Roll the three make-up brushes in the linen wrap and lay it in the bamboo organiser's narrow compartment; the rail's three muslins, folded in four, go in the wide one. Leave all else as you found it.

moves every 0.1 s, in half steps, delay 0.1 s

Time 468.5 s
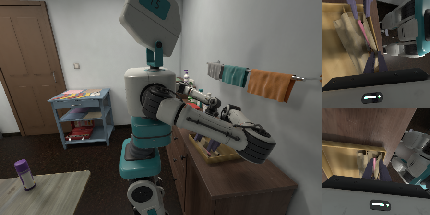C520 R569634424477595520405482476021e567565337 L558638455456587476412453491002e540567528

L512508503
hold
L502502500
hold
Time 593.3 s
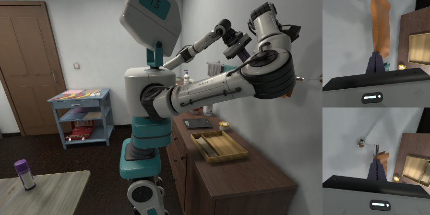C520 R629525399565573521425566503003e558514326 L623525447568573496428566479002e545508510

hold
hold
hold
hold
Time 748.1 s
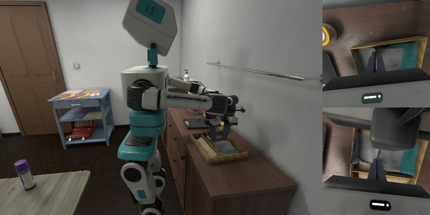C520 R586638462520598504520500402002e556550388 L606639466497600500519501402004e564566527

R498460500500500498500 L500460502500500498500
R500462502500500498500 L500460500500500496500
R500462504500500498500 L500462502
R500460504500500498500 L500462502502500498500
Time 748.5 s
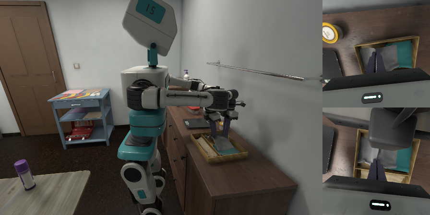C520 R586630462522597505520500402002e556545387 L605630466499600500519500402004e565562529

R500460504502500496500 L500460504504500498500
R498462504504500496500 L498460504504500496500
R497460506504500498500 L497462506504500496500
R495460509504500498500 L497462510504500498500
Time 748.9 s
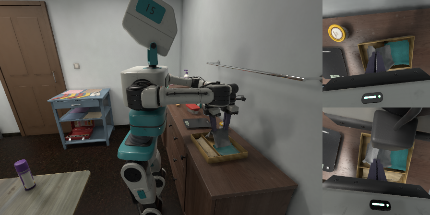C520 R586621463525597507520502402002e556540385 L605621467502600503519502402004e566558530

R495462511504500496500 L497462512504500498500
R494464515506500497500 L494464515506500497500
R494468521508500499500 L496466522508500497500
R493472529508500499500 L495472528508500499500
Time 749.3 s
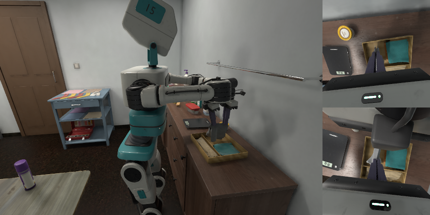C520 R585612466527596511520506402002e556537385 L604612470504600507519506402004e566554531

R492478535508500501500 L492478533508500501500e498476516
R492484537508500501500 L492484537510500501500e498466518
R492488539510500501500 L494486540510500501500e496472520
R492492539510500501500 L493490542508500501500e493478523
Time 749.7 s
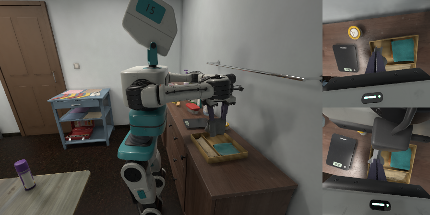C520 R583608474527595517520512403002e556536388 L603608477504599513519512403004e565548535

R491496541508500501500 L491496541508500501500e494476521
R491498543508500501500 L491500541510500501500e494482517
R491500541510500501500 L493502542510500501500e492488521
R492504539510500501500 L491504541508500503500e492488521
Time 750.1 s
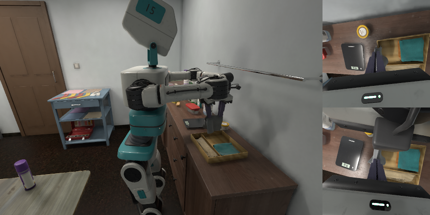C520 R581607483526594523520518404002e556538393 L601607487503598520519519404004e564544541

R492506539510500501500 L491506541508500503500e492484517
R492512539510500501500 L494510540510500501500e495488511
R492518533508500501500 L494516534510500501500
R493516523506500501500 L495516524
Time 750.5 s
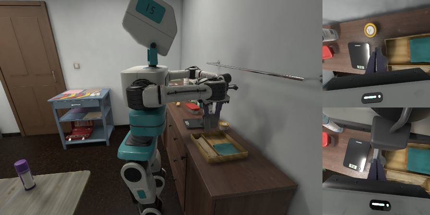C520 R579609491525592529519525405002e556541397 L599609496502597526519525405004e562542544

R496512514504500502500 L496512514504500500500
L499506506
R500502502502500500500
hold
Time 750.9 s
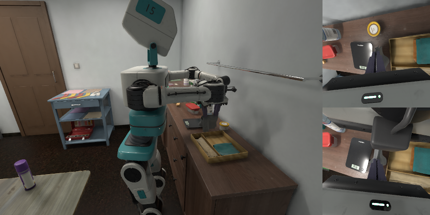C520 R579611494524592532519527406002e556543398 L598611498501596529518528406004e562543545

hold
hold
hold
hold
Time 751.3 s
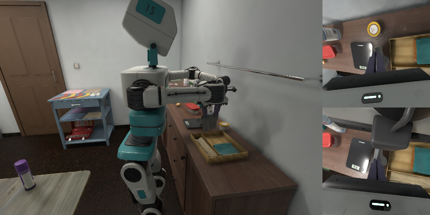C520 R579611494525591532519528406002e556543398 L598611498501596529518528406004e562543545

hold
hold
hold
hold
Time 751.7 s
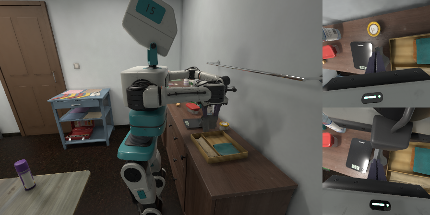C520 R579611494525591532519528406002e556543398 L598611498501596529518528406004e562543545

R498510498502500500500 L500510500504500500500
R498518496506500501500 L500520496506500501500
R503520488506500503500 L504520486506498501500
R504516478506498505500 L506516479506498503500
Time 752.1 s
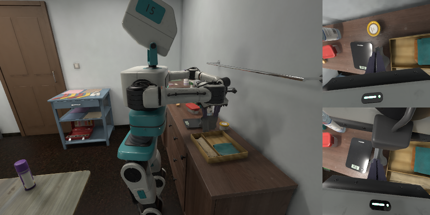C520 R579614494525591534519530407002e556545395 L598614498500595531519531407004e563544542

R505512470 L505512472
R506508466504500502500 L506508468504500500500
R506506468 L508506467
R506508468502500502500 L508508469502500502500
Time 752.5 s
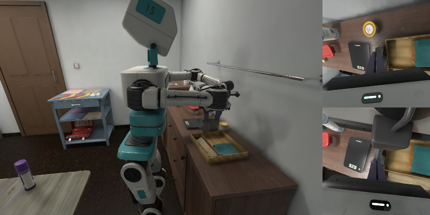C520 R580616487523590537518534408002e556547387 L600616491499594534519534408004e566546533

R506510468 L508510469
R506512468500498502500 L508512469
R506514468500498502500 L508514469
R505514470 L507514471
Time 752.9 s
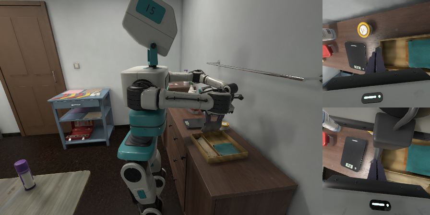C520 R582618480521590538519534408002e555549380 L601619484497594535518535408004e568547526

R505516470 L505516470500500500500
R505518470500500502500 L505516470
R505518470 L507516471
R507516471 L507518471500500502500
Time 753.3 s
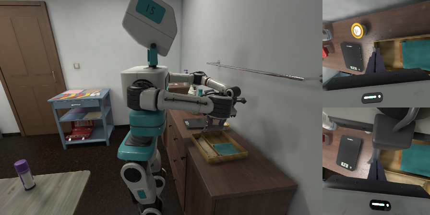C520 R583622473520590538519534408002e554550374 L603622477497594535518535408004e569549518

R505518472500500502500 L505520472
R505520472500498504500 L505520472
R505522472 L505522472498500502500
R505522472500500502500 L507522475
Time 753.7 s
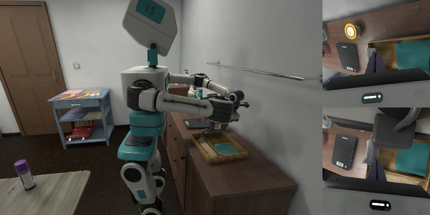C520 R584626467519591538519535408002e553553369 L604627471496594535518535408004e569552511

R505522474500500502500 L507522475500498502500
R505522474498498502500 L505522474
R505524474498498504500 L505522474500500500500
R507522475 L507522475
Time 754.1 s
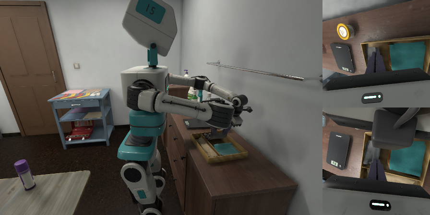C520 R585631461517591537519534408002e551555366 L605632465493594534518535408004e569555503

R507522475 L507522475500500502500
R505522474500500502500 L505522474
R505520472 L505520472498498502500
R505518472500498502500 L505518472
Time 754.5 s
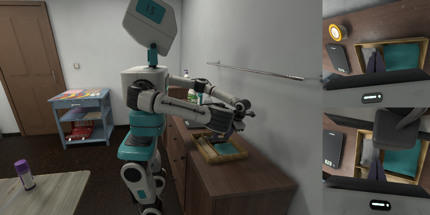C520 R587636455515592537518534408002e549557362 L606637460492594534518535408004e567558494

R504512478500498504500 L504514478500500502500
R502508486 L504508486
R501504494 L503502492500500500500
L500500498
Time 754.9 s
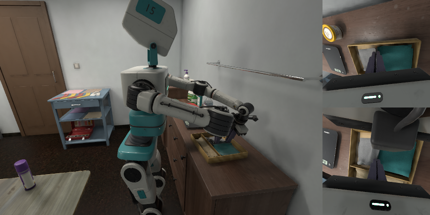C520 R587639451513592537519534408002e548558360 L607639455490594533518535408004e565559487

L500500500
hold
R500500500500500500511 L500500500500500502510
R500498500 L500498500500500502509
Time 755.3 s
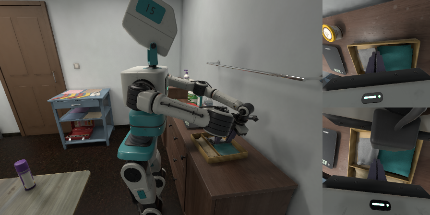C520 R587639451513592537519534408002e548558360 L607639455490594533518535408004e565559487

hold
hold
hold
hold
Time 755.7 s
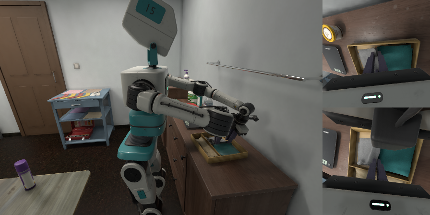C520 R587639451513592537519534408013e548558360 L607639455489594533518535408013e565559487

hold
R500498498 L500498498
R500496496 L500496496
R501492494498500500500 L503492494498500500500
R503490490496500500500 L503490492496500498500
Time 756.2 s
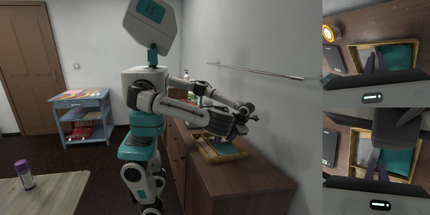C520 R588638450514592536519534408013e548557360 L607638454489594533518534408013e564559486

R503488488494500499500 L503488488494500497500
R504486486494500499503 L502488484494500499503
R504484484492500499500 L502486484492500499500
R504482484492500497507 L502480484490500499507
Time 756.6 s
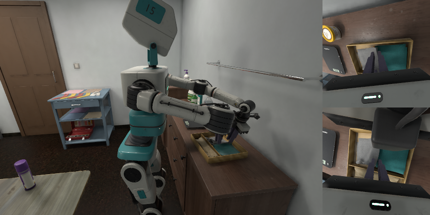C520 R588635447514594532519529406013e549554359 L608635451491596528518529406013e565557488

R501474488490500497500 L503472488490498499500
R499468490488500499505 L503466490490500497509
R495462491492500497500 L498462498491502495500
R489458491495500493507 L496458504493500493507
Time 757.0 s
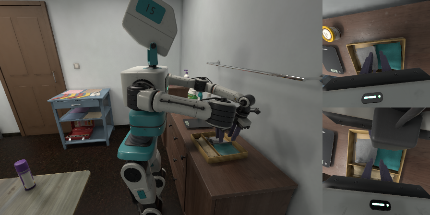C520 R588628445516595525519522404025e549548359 L608628450494598521519522404025e568553495

R483448488493502491500 L491446507491500489500
R477442487491502491508 L487438511489502487508
R473440487489500491500 L486436519489502487500
R472440483489500493507 L483438522487500489507
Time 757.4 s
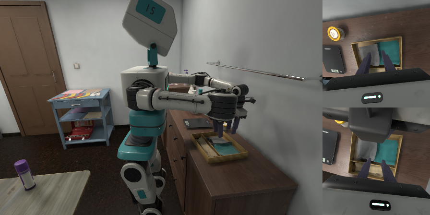C520 R583615442524595519520514403040e549540357 L606615452504599513520512403040e570547510

R470440481487502492500 L479442526487500489500
R470444485487502494503e497448508 L479446526489500491503
R475458489490500497500 L483458522491500493500
R485474490494500497500 L488474515494500495500
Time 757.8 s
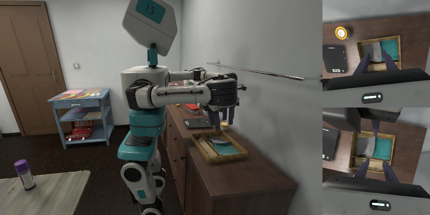C520 R577603439529595511520505402050e547530357 L601603457513599504520501402050e568542526

R492488495 L495490508
hold
L500500500
R500500500
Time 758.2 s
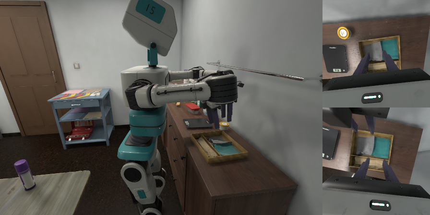C520 R576602438529595510520504402050e547529357 L601602458513599503520501402050e568541527

R500502500500500500495 L500500502500502500503
R505512509498500502500 L494496515500506500500
R508522519498498504487 L489492531498512498505
R511532527500498504500 L483488544498516498500
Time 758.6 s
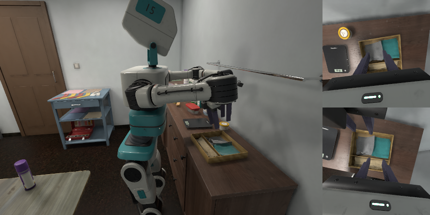C520 R577604440528596509520503402037e549530360 L599601462514599502515500401055e567541532

R513538530499500506492 L480486552498518498504
R513538530499500506500 L478488554498520496500
R513540532499500506495 L476492554498522496500
R513540532497500506500 L472494553500522498500
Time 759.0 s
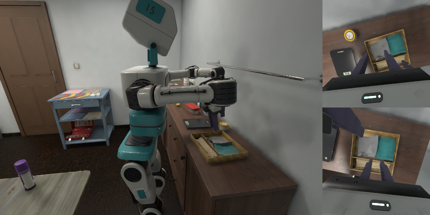C520 R580613447523597508520504402024e552535368 L594598474518598498499498400059e561541546

R511540531498500504496 L472498553502522500505
R509540531498500504500 L472500553502522500500
R511540531498500504495 L468500553504522500500
R509542529496500504500 L466500551504522500500
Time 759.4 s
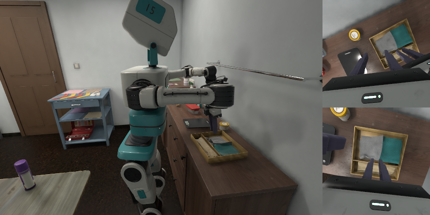C520 R582622454519598506520502402015e555541378 L588598486518598496482500402064e553542559

R507542525496500504500 L466500551504522500505
R508546519498500504500 L466500551504522500500
R506546515500500504497 L467500547504520500500
R503536510 L472500535502516500500
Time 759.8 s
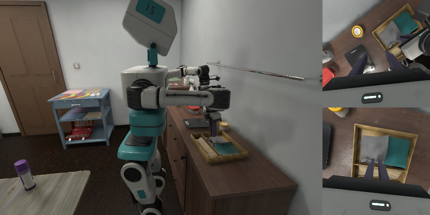C520 R584632458515599503520500402012e556547386 L580598497518598496466502406069e543542569

R501526506 L481500522502510500500
R502524504500500500500 L491500511
R499526506
R499524508
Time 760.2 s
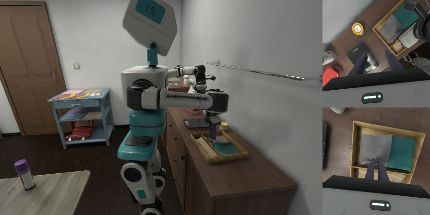C520 R584638460515599503520500402012e556550388 L578598500518598496462503408069e539542572

R499522506
R497520506
R497518508
R499514510
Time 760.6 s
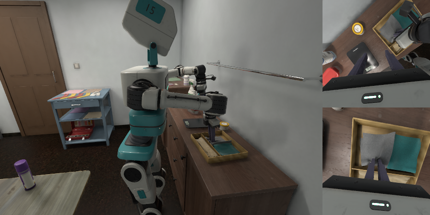C520 R583643461515599503520500402012e555553390 L578598500518598496462503408069e539542572

R499510510
R499506510
R497504510
hold
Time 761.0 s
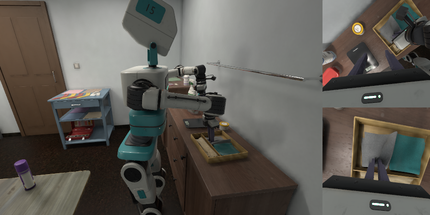C520 R583644463515599503520500402012e555554392 L578598500518598496462503408069e539542572

R500500502
hold
hold
R500500500500500500515
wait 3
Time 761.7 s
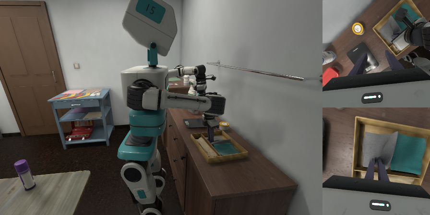C520 R583644464515599503520500402027e555554392 L578598500518598496462503408069e539542572

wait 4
R500498500
R500492500
R502484500
R502478498
